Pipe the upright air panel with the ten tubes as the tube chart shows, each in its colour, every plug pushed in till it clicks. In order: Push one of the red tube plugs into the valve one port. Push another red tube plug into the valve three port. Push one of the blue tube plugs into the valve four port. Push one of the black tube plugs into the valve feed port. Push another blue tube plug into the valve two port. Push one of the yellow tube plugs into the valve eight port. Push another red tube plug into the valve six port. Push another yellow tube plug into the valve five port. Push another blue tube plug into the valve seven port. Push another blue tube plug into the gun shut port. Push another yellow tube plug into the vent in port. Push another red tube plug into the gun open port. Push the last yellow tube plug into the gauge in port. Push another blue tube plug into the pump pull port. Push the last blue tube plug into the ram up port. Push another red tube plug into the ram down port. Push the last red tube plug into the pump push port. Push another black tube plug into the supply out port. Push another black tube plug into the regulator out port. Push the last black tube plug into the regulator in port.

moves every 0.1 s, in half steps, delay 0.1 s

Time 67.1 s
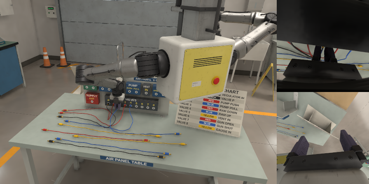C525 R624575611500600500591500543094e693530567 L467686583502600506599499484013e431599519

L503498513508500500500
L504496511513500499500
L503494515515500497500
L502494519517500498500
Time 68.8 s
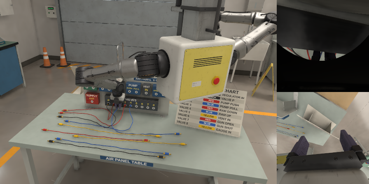C525 R624575611500600500591500543094e693530567 L468686588504598519598500483020e431601518

hold
hold
L499494506
L499490494500508500500
L499486477498516500500
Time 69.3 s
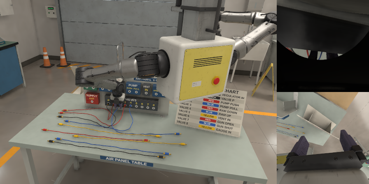C525 R624575611500600500591500543094e693530567 L468686588504598520599500483026e431601517

L502482455496526501500
L509478443496532501500e478472470
L522474446496536501500e481472475
L536474451498536502500e487478485
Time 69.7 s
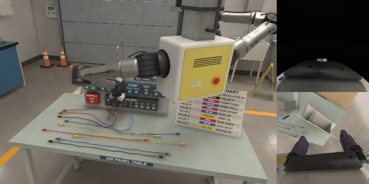C525 R624575611500600500591500543094e693530567 L469682580507598518594500466026e427597512

L545480453498536502500
L549486454496536501500
L553496456496536501500
L555502457498536502500
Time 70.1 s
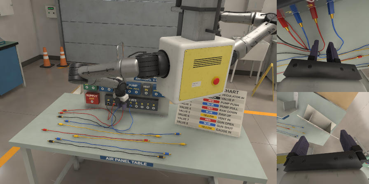C525 R624575611500600500591500543094e693530567 L478677569510599514581500442026e425593510

L557506455498536502500
L558508453498536502500
L557510455497536503500
L558512453497536503500e516512528
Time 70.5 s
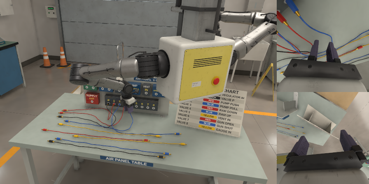C525 R624575611500600500591500543094e693530567 L490678560511599509562500422026e426596512

L560512454498536502500
L558512453498536502500
L558512451498534502500
L560512452499534504500
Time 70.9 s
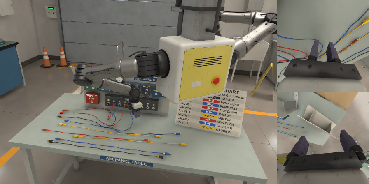C525 R624575611500600500591500543094e693530567 L503681550511599504539500408026e430599518

L562514452499536504500
L564514451500536502500
L563514448500536502500e544532543
L562514450499534504500
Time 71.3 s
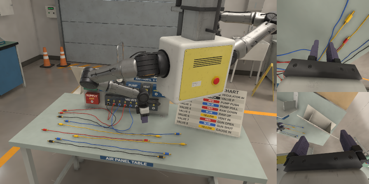C525 R624575611500600500591500543094e693530567 L516684539510600501513500401026e437606525

L557512457500530502500
L548510461500526502500
L533508471500520502500
L525506481500514500500
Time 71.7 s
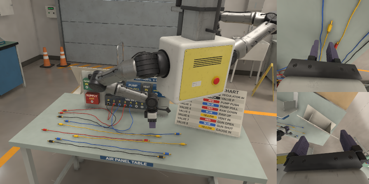C525 R624575611500600500591500543094e693530567 L528686529507600499490500401026e447614533

L512502490
L505500497500502500500
L500500500
hold
